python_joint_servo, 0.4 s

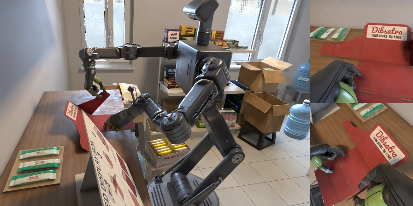R joints 81 24 -76 62 102 -89 12, 511 -89 128, -68 5 -73, 62 58 -53, 8, tips 15 31 124, 15 64 125, 6 43 74, -10 40 66, -21 39 60. L joints 57 39 -89 121 9 -75 132, 463 54 15, 27 -51 -82, -88 -47 1, 44, tips 15 -7 124, 15 -90 124, 6 -44 74, -10 -40 66, -21 -39 59. Torso joints 442. Base. Camera 500 1037 597, -22 -88 -42, -97 21 7
right.servo_j([1.420, 0.417, -1.330, 1.082, 1.787, -1.555, 0.206])
right.gripper.move(0.008)
right.move_thumb(0.015, 0.031, 0.124)
right.move_index(0.015, 0.064, 0.125)
right.move_middle(0.006, 0.043, 0.074)
right.move_ring(-0.010, 0.040, 0.066)
right.move_little(-0.021, 0.039, 0.060)
left.servo_j([0.990, 0.677, -1.556, 2.106, 0.157, -1.307, 2.303])
left.gripper.move(0.044)
left.move_thumb(0.015, -0.007, 0.124)
left.move_index(0.015, -0.090, 0.124)
left.move_middle(0.006, -0.044, 0.074)
left.move_ring(-0.010, -0.040, 0.066)
left.move_little(-0.021, -0.039, 0.059)
torso.move(0.442)
base.move(0.000, 0.000, 0.000)

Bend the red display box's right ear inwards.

right.servo_j([1.480, 0.446, -1.439, 1.355, 1.541, -1.455, 0.715])
right.gripper.move(0.002)
right.move_thumb(0.015, 0.033, 0.123)
right.move_index(0.015, 0.060, 0.125)
right.move_ring(-0.011, 0.040, 0.066)
left.servo_j([0.985, 0.672, -1.562, 2.098, 0.152, -1.307, 2.303])
left.gripper.move(0.047)
left.move_thumb(0.012, -0.005, 0.123)
left.move_index(0.015, -0.091, 0.124)
